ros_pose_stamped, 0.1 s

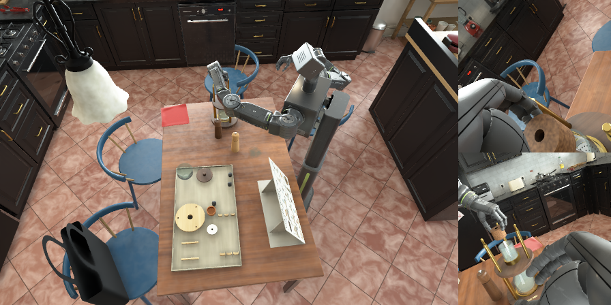R 301 -343 394, 8 86 -50, 100 -9 0, 27, tips 13 20 105, 18 59 106, 3 59 106, -11 60 102, -23 61 92. L 589 -102 346, 0 0 -100, -7 100 0, 39, tips 13 -12 104, 20 -64 105, 6 -63 105, -9 -35 47, -18 -35 43. Base. Camera -83 1112 1516, 27 -52 -81, -89 -46 0
right_pose: {position: {x: 0.3011, y: -0.3427, z: 0.3936}, orientation: {x: -0.639, y: -0.585, z: -0.368, w: 0.337}}
right_gripper: {position: 0.0271}
right_thumb: {thumb_x: 0.0126, thumb_y: 0.0195, thumb_z: 0.1046}
right_index: {index_x: 0.0177, index_y: 0.0591, index_z: 0.1057}
right_middle: {middle_x: 0.0030, middle_y: 0.0593, middle_z: 0.1058}
right_ring: {ring_x: -0.0106, ring_y: 0.0598, ring_z: 0.1025}
right_little: {little_x: -0.0231, little_y: 0.0609, little_z: 0.0922}
left_pose: {position: {x: 0.5890, y: -0.1022, z: 0.3459}, orientation: {x: -0.034, y: 0.999, z: 0.001, w: 0.001}}
left_gripper: {position: 0.0392}
left_thumb: {thumb_x: 0.0126, thumb_y: -0.0116, thumb_z: 0.1044}
left_index: {index_x: 0.0202, index_y: -0.0641, index_z: 0.1053}
left_middle: {middle_x: 0.0057, middle_y: -0.0627, middle_z: 0.1054}
left_ring: {ring_x: -0.0087, ring_y: -0.0351, ring_z: 0.0470}
left_little: {little_x: -0.0182, little_y: -0.0346, little_z: 0.0426}
base: {forward: 0.0000, left: 0.0000, turn_left: 0.000}

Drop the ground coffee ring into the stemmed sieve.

right_pose: {position: {x: 0.3011, y: -0.3429, z: 0.3935}, orientation: {x: -0.639, y: -0.585, z: -0.368, w: 0.337}}
right_thumb: {thumb_x: 0.0125, thumb_y: 0.0195, thumb_z: 0.1046}
right_ring: {ring_x: -0.0106, ring_y: 0.0590, ring_z: 0.1024}
left_pose: {position: {x: 0.5890, y: -0.1026, z: 0.3441}, orientation: {x: -0.034, y: 0.999, z: 0.001, w: -0.001}}
left_gripper: {position: 0.0248}
left_thumb: {thumb_x: 0.0136, thumb_y: -0.0276, thumb_z: 0.1017}
left_index: {index_x: 0.0191, index_y: -0.0559, index_z: 0.1041}
left_middle: {middle_x: 0.0051, middle_y: -0.0552, middle_z: 0.1034}
left_ring: {ring_x: -0.0089, ring_y: -0.0352, ring_z: 0.0468}
left_little: {little_x: -0.0179, little_y: -0.0346, little_z: 0.0425}
base: {forward: -0.0001, left: 0.0001, turn_left: 0.000}
